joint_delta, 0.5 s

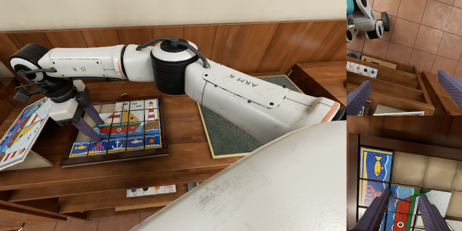R joints 87 -10 -91 46 -93 94 -11, 522 43 37, -5 -11 -99, 92 -39 0, 55. L joints 168 77 -128 120 -56 115 -134, 280 359 284, 0 0 -100, 0 100 0, 128. Torso joints 358. Base. Head -30 50. Camera 137 -38 463, 56 -32 -77, -50 -87 0

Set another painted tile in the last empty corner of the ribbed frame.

R504503502505502504502515 B500500500 E501499
